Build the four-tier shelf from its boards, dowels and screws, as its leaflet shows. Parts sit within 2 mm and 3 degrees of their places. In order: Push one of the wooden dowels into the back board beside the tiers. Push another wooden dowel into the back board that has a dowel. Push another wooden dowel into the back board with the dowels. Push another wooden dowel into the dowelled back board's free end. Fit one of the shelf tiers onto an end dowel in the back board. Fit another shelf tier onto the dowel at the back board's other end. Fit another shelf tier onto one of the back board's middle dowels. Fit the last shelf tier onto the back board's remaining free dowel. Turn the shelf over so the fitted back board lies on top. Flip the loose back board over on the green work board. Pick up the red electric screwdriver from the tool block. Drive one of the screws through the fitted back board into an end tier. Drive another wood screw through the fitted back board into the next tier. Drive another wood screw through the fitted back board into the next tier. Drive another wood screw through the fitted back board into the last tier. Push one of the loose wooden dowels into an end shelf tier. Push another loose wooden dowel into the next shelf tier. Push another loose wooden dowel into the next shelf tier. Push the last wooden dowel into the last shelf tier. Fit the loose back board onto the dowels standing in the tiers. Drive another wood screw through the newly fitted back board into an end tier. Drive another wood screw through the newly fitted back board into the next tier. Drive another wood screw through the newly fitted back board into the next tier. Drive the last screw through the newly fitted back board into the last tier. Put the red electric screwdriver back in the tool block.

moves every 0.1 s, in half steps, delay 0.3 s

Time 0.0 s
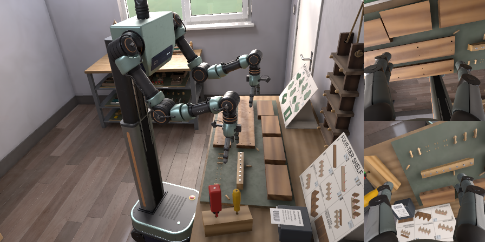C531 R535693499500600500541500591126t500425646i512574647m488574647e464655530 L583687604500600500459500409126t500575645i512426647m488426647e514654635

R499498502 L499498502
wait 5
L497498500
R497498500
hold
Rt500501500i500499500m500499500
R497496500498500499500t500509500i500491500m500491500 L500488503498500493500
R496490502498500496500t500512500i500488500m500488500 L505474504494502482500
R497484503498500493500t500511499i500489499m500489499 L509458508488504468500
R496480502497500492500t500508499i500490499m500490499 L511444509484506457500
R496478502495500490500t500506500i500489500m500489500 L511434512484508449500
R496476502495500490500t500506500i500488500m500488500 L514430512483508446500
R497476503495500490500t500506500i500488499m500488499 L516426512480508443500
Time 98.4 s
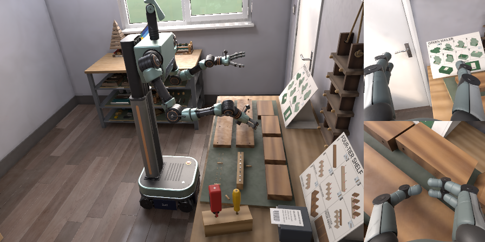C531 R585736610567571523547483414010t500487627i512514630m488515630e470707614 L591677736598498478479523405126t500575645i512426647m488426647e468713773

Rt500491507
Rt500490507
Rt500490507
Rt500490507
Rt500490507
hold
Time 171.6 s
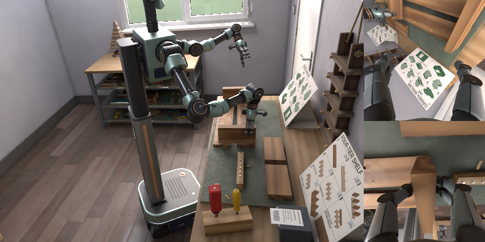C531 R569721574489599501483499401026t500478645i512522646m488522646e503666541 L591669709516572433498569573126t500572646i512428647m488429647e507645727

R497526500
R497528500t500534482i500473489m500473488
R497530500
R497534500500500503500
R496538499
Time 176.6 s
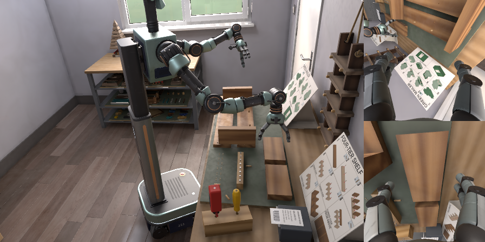C531 R600727557497599487598501480126t500428646i512571646m488571646e522669560 L591669709516572433498569573126t500572646i512428647m488429647e507645727

hold
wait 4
R497496503
hold
hold
R499496502
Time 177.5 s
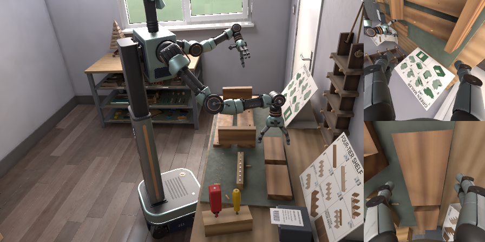C531 R600729557497599486598500481126t500428646i512571646m488571646e522669561 L591669709516572433498569573126t500572646i512428647m488429647e507645727

hold
R499500502t500504500i500495500m500495500
R499516502t500505500
R499532502501500498500t500505500i500495500m500495500
R499540502t500503500i500495500m500495500
R497536500t500503500i500495500m500495500
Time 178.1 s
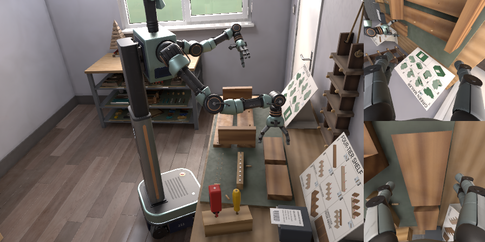C531 R601730558497599486598500481118t500431646i512567647m488567647e522669562 L591669709516572433498569573126t500572646i512428647m488429647e507645727

R497526500i500495500m500495500
R497516500t500503500i500495500m500495500
R497508503t500503500i500495500m500495500
Rt500503500i500495500m500495500
Rt500503500i500495500m500495500
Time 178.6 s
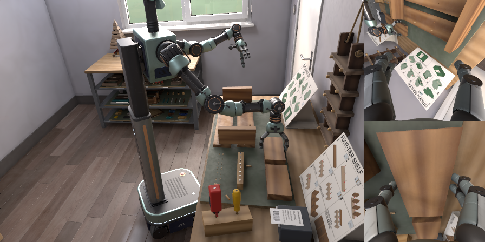C531 R601739558498599487598500481106t500436646i512559647m488560647e523671565 L591669709516572433498569573126t500572646i512428647m488429647e507645727

Rt500504500i500495500m500495500
Rt500504500i500495500m500495500
Rt500507501i500494501m500494501
Rt500523501i500483501m500483501
Rt500538498i500472499m500472499
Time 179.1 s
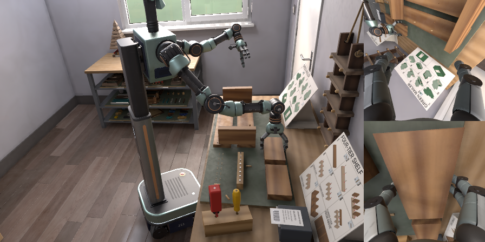C531 R601740558498599487598500481097t500440646i512554646m488554646e523671565 L591669709516572433498569573126t500572646i512428647m488429647e507645727

Rt500541496i500469498m500469498
Rt500543494i500466496m500467496
hold
Rm500466496
R497494500 Lt500496500i500503500m500503500
R497478500 L496496502496492507500t500488500i500511500m500511500
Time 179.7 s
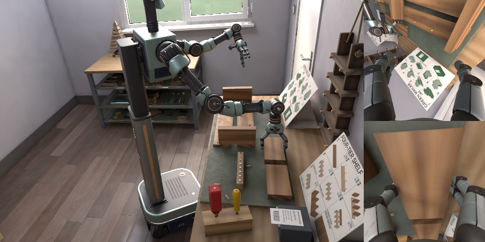C531 R601740558498599487598500481093t500443646i512553647m488553647e522671565 L591669709516572433498569573126t500572646i512428647m488429647e507645727

R499458502 L497496503494482516500i500511500m500511500
R498440517503492503500 L498494506489470525500t500491499i500510499m500510499
R500428537505484504500 L498492509487462531500t500494499i500510499m500510499
R500432561509472505500 L496490510484460534500t500495500i500511500m500511500
R500442577512466505500 L498490511483458535500t500495500i500512500m500512500
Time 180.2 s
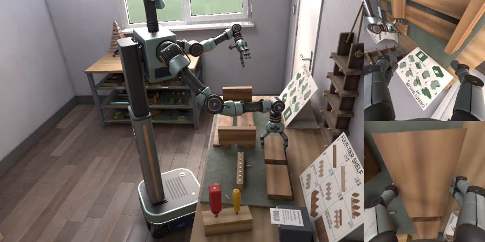C531 R601735558498599487598500481093t500443646i512553647m488553647e522670563 L591669709516571432486570570105t500561646i512439647m488439647e507645727

R498450585515460505500 L499490510482456540500t500493500i500505500m500505500
R498452585514460502500 L501490508482456540500t500492500i500505500m500505500
R496454584516460500500 L501490508483456538500t500492500i500503500
R495454585517460499500 L498490509483456538500t500495501i500508500m500508500
R494456587518460497500 L498490509480456538500t500501500i500502500m500502500
